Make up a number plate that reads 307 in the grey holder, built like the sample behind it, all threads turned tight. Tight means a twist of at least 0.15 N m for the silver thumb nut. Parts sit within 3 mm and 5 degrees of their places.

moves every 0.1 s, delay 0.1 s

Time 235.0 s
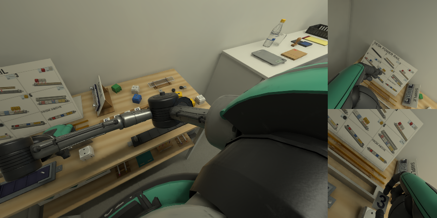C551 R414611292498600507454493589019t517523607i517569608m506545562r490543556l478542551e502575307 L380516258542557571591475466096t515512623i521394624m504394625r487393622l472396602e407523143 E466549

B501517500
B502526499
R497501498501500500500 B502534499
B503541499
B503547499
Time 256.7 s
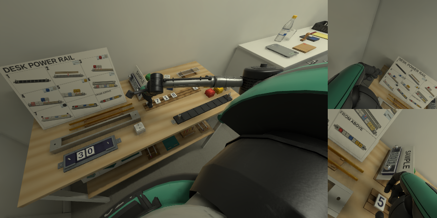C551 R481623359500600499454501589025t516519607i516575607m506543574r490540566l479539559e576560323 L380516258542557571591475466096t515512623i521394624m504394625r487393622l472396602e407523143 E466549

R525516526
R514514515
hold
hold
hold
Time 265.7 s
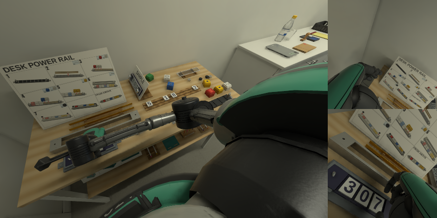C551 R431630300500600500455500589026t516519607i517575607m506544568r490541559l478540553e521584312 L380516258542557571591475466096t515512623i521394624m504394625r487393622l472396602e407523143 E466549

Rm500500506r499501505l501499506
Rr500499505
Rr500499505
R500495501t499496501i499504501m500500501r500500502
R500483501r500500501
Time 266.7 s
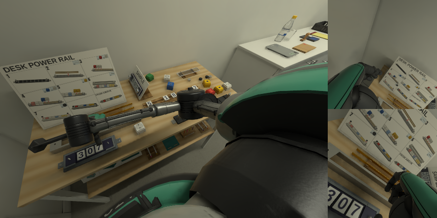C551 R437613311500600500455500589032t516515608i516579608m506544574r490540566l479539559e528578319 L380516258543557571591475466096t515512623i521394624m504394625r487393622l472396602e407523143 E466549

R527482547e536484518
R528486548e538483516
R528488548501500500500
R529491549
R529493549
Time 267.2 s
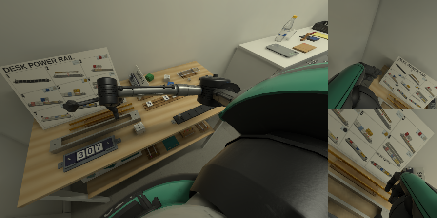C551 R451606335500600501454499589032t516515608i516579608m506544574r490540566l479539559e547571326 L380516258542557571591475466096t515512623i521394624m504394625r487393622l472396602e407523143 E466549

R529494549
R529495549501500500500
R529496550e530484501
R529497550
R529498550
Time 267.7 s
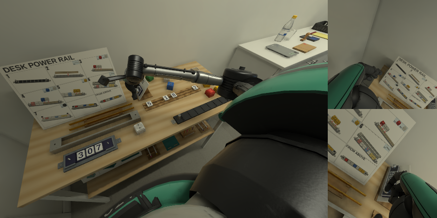C551 R466604360499600502454498589032t516515608i516579608m506544574r490540566l479539559e562564327 L380516258542557571591475466096t515512623i521394624m504394625r487393622l472396602e407523143 E466549

R529500549
R529501549501500500500
R530501549
R530502549
R529503549
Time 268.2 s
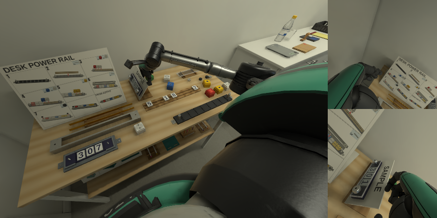C551 R480604385499600502454498589032t516515608i516579608m506544574r490540566l479539559e570560326 L380516258542557571591475466096t515512623i521394624m504394625r487393622l472396602e407523143 E466549

R529504549501500500500
R529506549e498495503
R528508548
R528510547
R524512540501500501500
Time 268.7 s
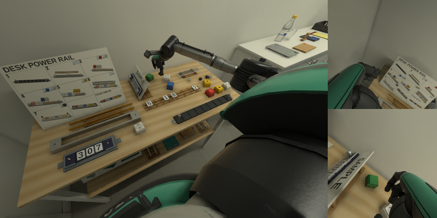C551 R493607407499600502454498589032t516515608i516579608m506544574r490540566l479539559e569558327 L380516258542557571591475466096t515512623i521394624m504394625r487393622l472396602e407523143 E466549

R517514530
R510513517
R504507507
R501502501501500499500
hold
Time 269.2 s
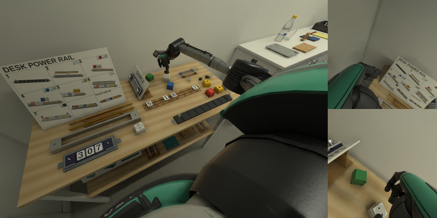C551 R500612418498600503454497589032t516515608i516579608m506544574r490540566l479539559e564559328 L380516258542557571591475466096t515512623i521394624m504394625r487393622l472396602e407523143 E466549

hold
hold
B500495500
B499487500
B499476500
R504502502500500501500 B498467500
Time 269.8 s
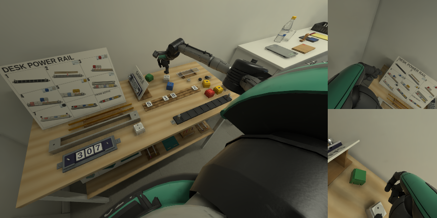C551 R500612419499600504454496589032t516515608i516579608m506544574r490540566l479539559e565559329 L380516258543556571590475466096t515512623i521394624m504394625r487393622l472396602e409523144 E466549

B498458500
R503502502 B497451500
B497446500
B497444500
B497445500
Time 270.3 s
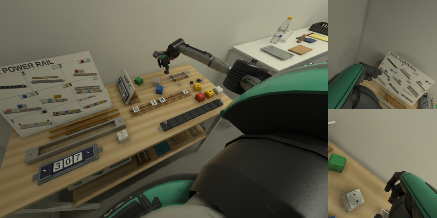C551 R500612418499600504454496589032t516515608i516579608m506544574r490540566l479539559e564560328 L380516258542557571591475466096t515512623i521394624m504394625r487393622l472396602e407523143 E466549

B497446500
B497450500
B498456500
B499464500
B499473500
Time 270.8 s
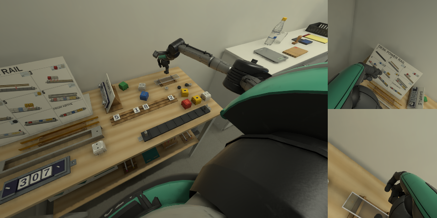C551 R500612418498600504454496589032t516515608i516579608m506544574r490540566l479539559e563559328 L380516258542557571591475466096t515512623i521394624m504394625r487393622l472396602e406523143 E466549

B499484500
hold
hold
hold
hold
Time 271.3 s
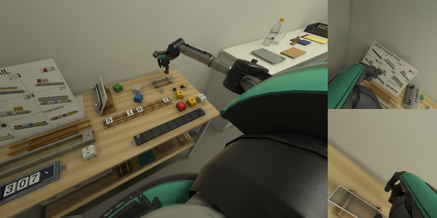C551 R500612418498600504454496589032t516515608i516579608m506544574r490540566l479539559e564560329 L380516258542557571591475466096t515512623i521394624m504394625r487393622l472396602e407523144 E466549

hold
hold
hold
hold
R498506498
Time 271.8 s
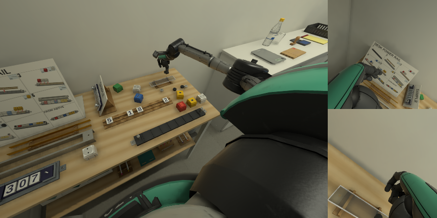C551 R500612418498600504454496589032t516515608i516579608m506544574r490540566l479539559e563559328 L380516258542557571591475466096t515512623i521394624m504394625r487393622l472396602e407523143 E466549

R498514498
R499528498
R500536499
R500536499
R500526500
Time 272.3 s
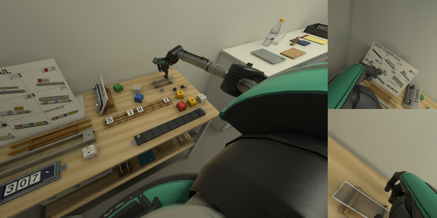C551 R499624418498600503454496589032t516515608i516579608m506544574r490540566l479539559e561564327 L380516258542557571591475466096t515512623i521394624m504394625r487393622l472396602e407523143 E466549

R500513500
R500504499
hold
hold
hold
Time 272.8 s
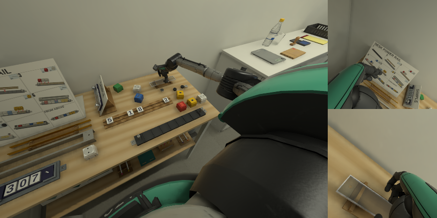C551 R499629418498600504454496589032t516515608i516579608m506544574r490540566l479539559e560566327 L380516258542557571591475466096t515512623i521394624m504394625r487393622l472396602e407523143 E466549

R503506501
R505512501500501501500
R505516501
R502514500
R500508500
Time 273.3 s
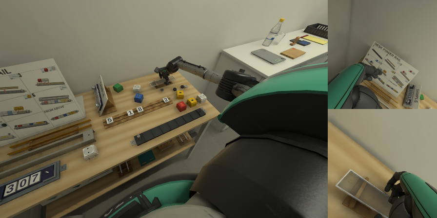C551 R501634418497600504455496589032t516515608i516579608m506544574r490540566l479539559e559567326 L380516258542557571591475466096t515512623i521394624m504394625r487393622l472396602e407523143 E466549

hold
hold
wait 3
R501500501
hold
hold
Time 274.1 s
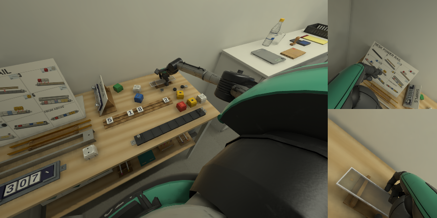C551 R501635418498600504455496589032t516515608i516579608m506544574r490540566l479539559e558568326 L380516258542557571591475466096t515512623i521394624m504394625r487393622l472396602e407523143 E466549

hold
R499499500t501504498i501495499
hold
Rt500504498
Rt500501499i500499499
Rt500504499i500496499m500500499r500500499l500501499
Rt500507499i501493498m500500497r500500497l500500498
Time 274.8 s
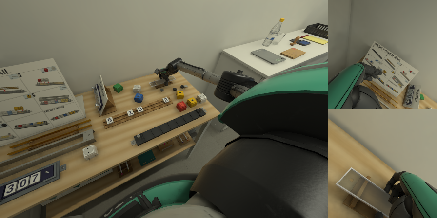C551 R501635418498600504455496589027t516518606i516575607m506544574r490540566l479539559e558568326 L380516258542557571591475466096t515512623i521394624m504394625r487393622l472396602e407523143 E466549

Rt500508499i501492498l501500497
Rm500500497r500500497l501500497
Rt501509498i501492498m500500497r500500497
R500497500m500500497l501500498
R500488500m500500497r500500497l500500498
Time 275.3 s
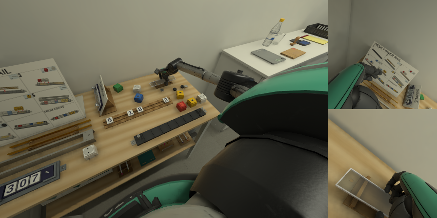C551 R501635418498600504455496589025t516519607i516574607m506544569r490540561l479539556e558568326 L380516258542557571591475466096t515512623i521394624m504394625r487393622l472396602e407523143 E466549

R499476498
R494464491t501508498m500500497r500501497l500500498
R487457481
R481459470m500500497r500501498l500501498e522485499
R476466463500500500500
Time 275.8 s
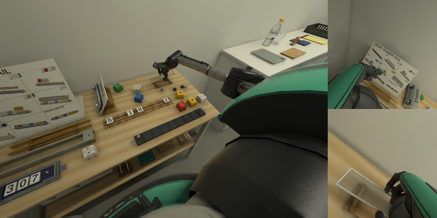C551 R497620413498600504455495589025t517520606i516574608m506544565r490541558l479539553e567562326 L380516258542557571591475466096t515512623i521394624m504394625r487393622l472396602e407523143 E466549

R473474458
R472479455m500501499r500501499l500501499
R471483454
R470486453
R469488452r499501499l500501500
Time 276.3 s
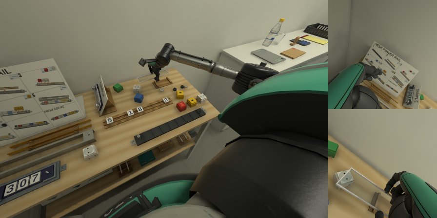C551 R486609394498600505455495589025t517520606i516574608m506545563r490542556l478541551e571561326 L380516258542557571591475466096t515512623i521394624m504394625r487393622l472396602e407523143 E466549

R469490452
R470492452e488504503
R469494452e485505503
R470494453500500500500e481507503
R469496452e477509503
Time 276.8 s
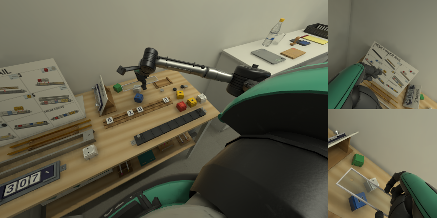C551 R470604370498600505455495589025t517520606i516574608m506545563r490543556l478542551e566563326 L380516258542557571591475466096t515512623i521394624m504394625r487393622l472396602e407523143 E466549

R470497452e473512502
R469497452499500500500e470513501
R470498452e467513499
R470499452e465512498
R470501452500500500500e463511496
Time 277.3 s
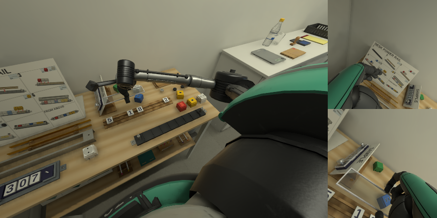C551 R454603343498600504455495589025t517520606i516574608m506545563r490543556l478542551e549570327 L380516258542557571591475466096t515512623i521394624m504394625r487393622l472396602e407523143 E466549

R470502452
R470503452
R470504452
R470506452
R470507452e459507483
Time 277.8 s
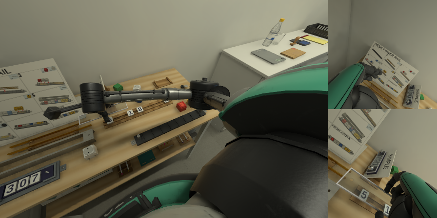C551 R438604319498600504455495589025t517520606i516574608m506545563r490543556l478542551e528576321 L380516258542557571591475466096t515512623i521394624m504394625r487393622l472396602e407523143 E466549

R471509454e461505481
R473511457500500501500e465505480
R480514467
R487514478
R494509490
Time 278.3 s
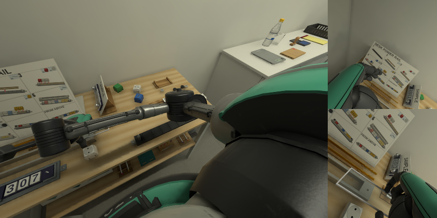C551 R426610300498600504455495589025t517520606i516574608m506545563r490543556l478542551e514578313 L380516258542557571591475466096t515512623i521394624m504394625r487393622l472396602e407523144 E466549

hold
R500500500
hold
hold
hold
hold
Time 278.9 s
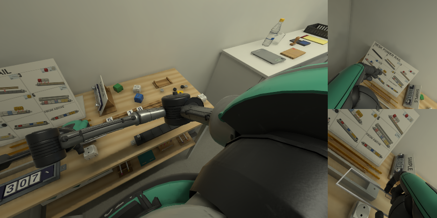C551 R424612297498600504455495589025t517520606i516574608m506545563r490543556l478542551e512579311 L380516258542557571591475466096t515512623i521394624m504394625r487393622l472396602e407523143 E466549

B500504500
B501512500
B501523500
B501532501
B502539501
Rt499507499i501491497 B502545501
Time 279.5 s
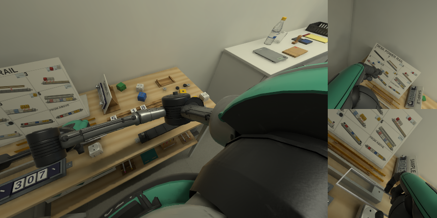C551 R424612297498600504455495589025t517520606i516574608m506545563r490543556l478542551e509579310 L380516258542557571591475466096t515512623i521394624m504394625r487393622l472396602e405523142 E466549

B502550501
B502553501
B503554501
B503553501
B502550502
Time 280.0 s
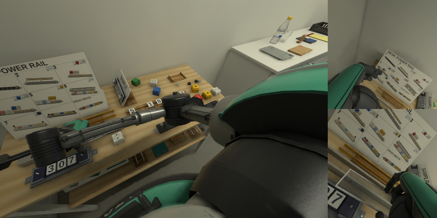C551 R424612297498600504455495589025t516519607i516574607m506545563r490543556l478542551e509579310 L380516258542557571591475466096t515512623i521394624m504394625r487393622l472396602e405523142 E466549

B502546502
B502540501
B502532500
Rt501508498 B501523500
B500513500
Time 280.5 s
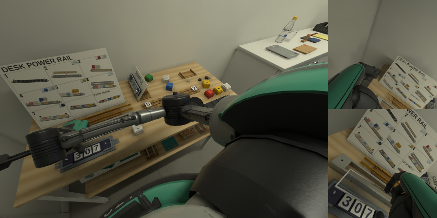C551 R425612297498600504455495589025t516519607i516574607m506545563r490543556l478542551e512579311 L380516258543556571590475466096t515512623i521394624m504394625r487393622l472396602e407523143 E466549

hold
hold
hold
hold
hold
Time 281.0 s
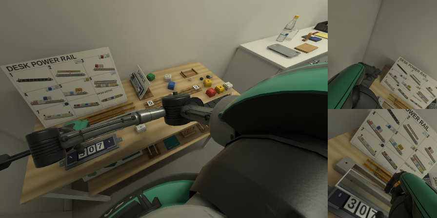C551 R424612297498600504455495589025t516519607i516574607m506545563r490543556l478542551e511579311 L380516258542557571591475466096t515512623i521394624m504394625r487393622l472396602e407523143 E466549

hold
hold
hold
R501508502
R500518503
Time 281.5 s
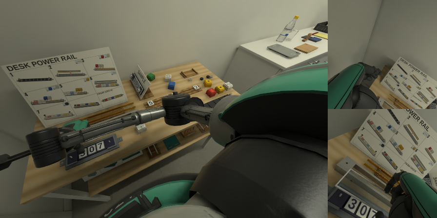C551 R424612297498600504455495589025t516519607i516574607m506545563r490543556l478542551e512579311 L380516258542557571591475466096t515512623i521394624m504394625r487393622l472396602e407523143 E466549

R500532502
R500540501
R501538500
R501528500
R501515500e501502499
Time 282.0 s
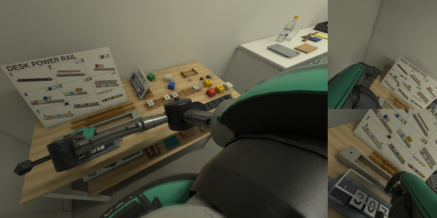C551 R425629298498600504455496589025t516519607i516574607m506545563r490543556l478542551e515585308 L380516258542557571591475466096t515512623i521394624m504394625r487393622l472396602e407523143 E466549

hold
hold
R500500500
R500500500
hold
R499500499500501500500
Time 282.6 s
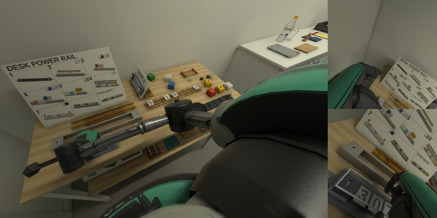C551 R425631298498600504455495589025t516519607i516574607m506545563r490543556l478542551e515584309 L380516258542557571591475466096t515512623i521394624m504394625r487393622l472396602e407523143 E466549

R499501498
R499502499
R500502500
R500502500t502508498i501492497
R500502500
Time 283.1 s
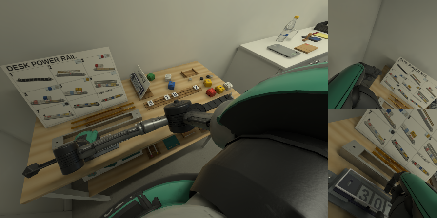C551 R424632298498600504456495590025t516519607i516574607m506545563r490543556l478542551e515585308 L380516258542557571591475466096t515512623i521394624m504394625r487393622l472396602e407523143 E466549

R500503500
R500503500
R500503500
R500503500
R500503500
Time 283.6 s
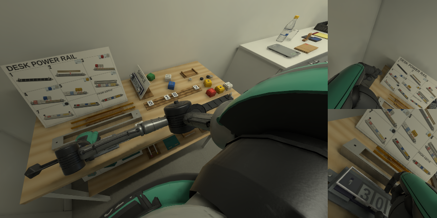C551 R424634298498600504456495590025t517519607i517574607m506545563r490543556l478542551e515585307 L380516258542557571591475466096t515512623i521394624m504394625r487393622l472396602e407523143 E466549

R500503499
R500503499
R500499500
hold
hold
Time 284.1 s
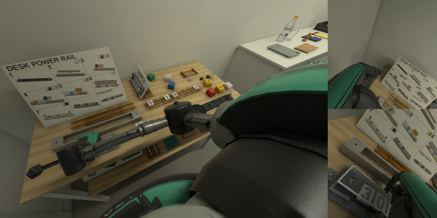C551 R424634298498600504456495590025t517519606i516574607m506545563r490543556l478542551e515585307 L380516258542557571591475466096t515512623i521394624m504394625r487393622l472396602e407523143 E466549

R500500500
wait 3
R501499499500499500500
R501499499500498500500
R501501499
R500502500
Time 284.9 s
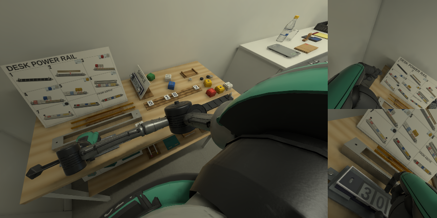C551 R424634297498600504455495589025t517519606i516574607m506545563r490543556l478542551e515585308 L380516258542557571591475466096t515512623i521394624m504394625r487393622l472396602e407523143 E466549

R500503500
R500502500
R500503500
R500503500
R500503500
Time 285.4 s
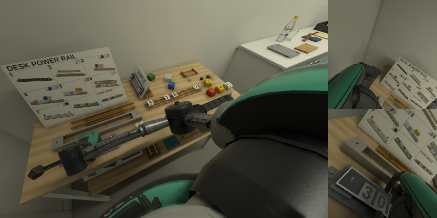C551 R424636297498600504455495589025t517519606i516574607m506545563r490543556l478542551e516586307 L380516258542557571591475466096t515512623i521394624m504394625r487393622l472396602e407523143 E466549

R501503500
R500499500
R500499500
Rt499508499i501492499
hold
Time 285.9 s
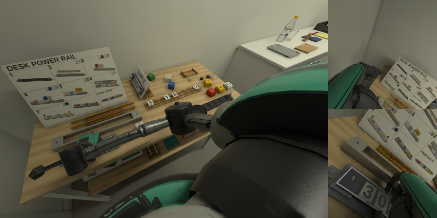C551 R424636297498600504455495589025t517519606i517574607m506545563r490543556l478542551e516586307 L380516258542557571591475466096t515512623i521394624m504394625r487393622l472396602e407523143 E466549

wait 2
Rt500506498i501494498
Rt500502500i500498500
Rt500499500i500501500
Ri500501500
Rt499498500i500502500
hold
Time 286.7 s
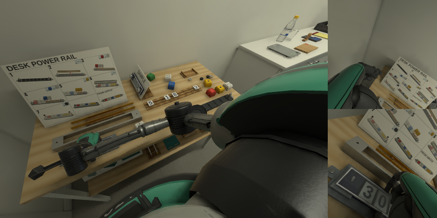C551 R424636297498600504455495589028t516518607i516576607m506545563r490543556l478542551e515586307 L380516258542557571591475466096t515512623i521394624m504394625r487393622l472396602e407523143 E466549

hold
Rt500499500
R501500500i500501500
Rt501500500
R500499500i499501500
R500494500499500499500
R500488501497500499500i500501500m500500501r500500501
R500484501497500498500m500499505r500497503l500500503
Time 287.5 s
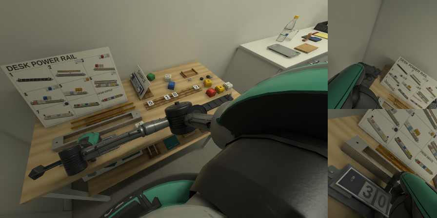C551 R425635297498600504455496589030t517516607i516577607m506545563r490543556l478542551e516586307 L380516258542557571591475466096t515512623i521394624m504394625r487393622l472396602e407523143 E466549

R500485501497500498500t499500500m500498507r500498506l501498505
R499490500m500498508r500499504l500499503
Rm500500506r500500503l501498504
R500499500r500500502l501499504
Rm500501502l501499503
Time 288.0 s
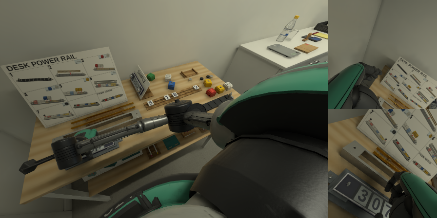C551 R424630297500600500455500589029t516516607i516578607m506543572r490541561l478540556e515585308 L380516258542557571591475466096t515512623i521394624m504394625r487393622l472396602e407523143 E466549

Rr500500502
R502494502r500500502l500500501
R506483506500501500500r500500502
R514476515500502500500r500500502
R526477527500504500500e524492520
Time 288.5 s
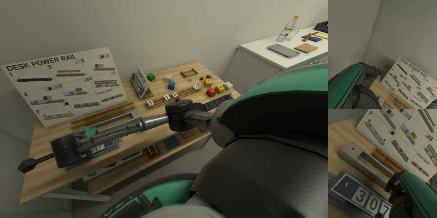C551 R426625299500600500455500589029t516516607i516578607m506544574r490540565l478539559e517583311 L380516258542557571591475466096t515512623i521394624m504394625r487393622l472396602e407523143 E466549

R527485528500504500500
R516493517
R504498504
hold
hold
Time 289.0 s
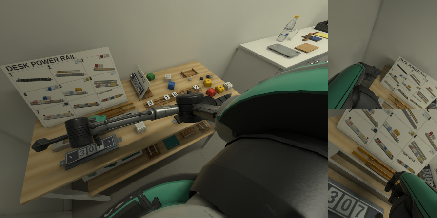C551 R434620307500600500459500591029t516516607i516578607m506544574r490540566l478539559e524582315 L380516258542557571591475466096t515512623i521394624m504394625r487393622l472396602e407523143 E466549

R500500500
hold
Rt500499501i499501502
Rt502495508i499506510
Rt502486515i498517516
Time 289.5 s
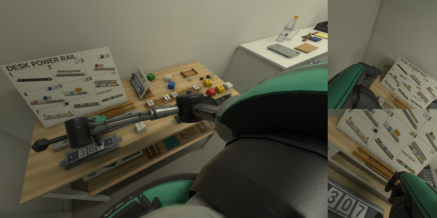C551 R434620307500600500459500591031t516516608i516579609m506544574r490540566l478539559e524582315 L380516258542557571591475466096t515512623i521394624m504394625r487393622l472396602e407523143 E466549

Rt498478514i500521513
Rt499478507i501516506
Rt499486502
Ri500505500
Rt499498500
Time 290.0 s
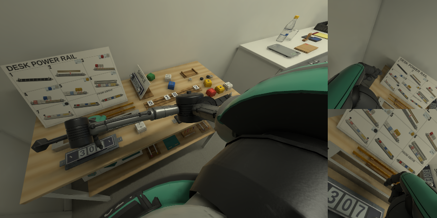C551 R434620307500600500459500591069t516489623i515603624m506544574r490540566l478539559e524582315 L380516258542557571591475466096t515512623i521394624m504394625r487393622l472396602e407523143 E466549

hold
hold
hold
R507491507500501500500t500505501i500490502
R514483515500502500500t500510501i500484502
R525480527500504500500t500514501i500484501
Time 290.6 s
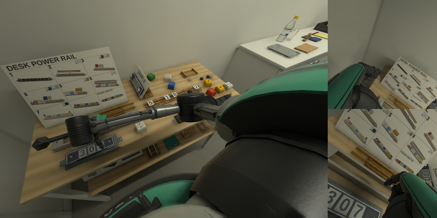C551 R437617310500600500460500592063t515492624i515596625m506544574r490540566l478539559e526581317 L380516258542557571591475466096t515512623i521394624m504394625r487393622l472396602e407523144 E466549

R533483535500505500500t500512501i500488500e534490516
R539487540500505500500i500488500e541488516
R539490541500505499500i500488500e543488513
R540493541500505499500t500501498i500488500e543488509
R539494541500505500500t500507499i500495500e543487507
